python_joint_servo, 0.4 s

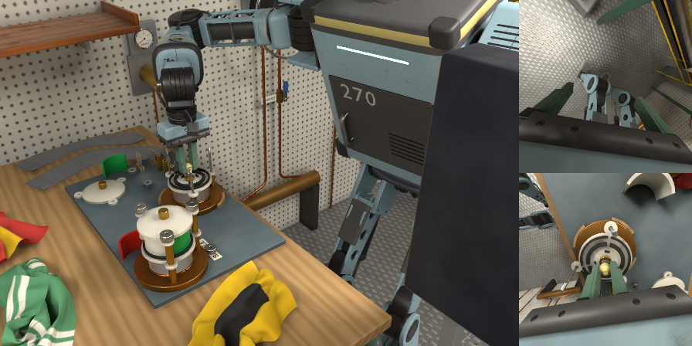R joints 100 68 -89 122 81 -84 -29, 403 -321 910, 0 0 -100, 99 -13 0, 18. L joints -25 8 3 137 -156 84 -155, 153 221 708, 8 -29 -95, 37 -88 30, 110. Torso joints 448. Base. Camera 976 542 1487, -59 -63 -51, -72 69 -3
right.servo_j([1.747, 1.191, -1.553, 2.123, 1.418, -1.463, -0.499])
right.gripper.move(0.018)
left.servo_j([-0.443, 0.137, 0.049, 2.387, -2.721, 1.463, -2.698])
left.gripper.move(0.110)
torso.move(0.448)
base.move(0.000, 0.000, 0.000)

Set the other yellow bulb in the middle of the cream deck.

right.servo_j([1.733, 1.188, -1.559, 2.117, 1.403, -1.449, -0.500])
right.gripper.move(0.014)
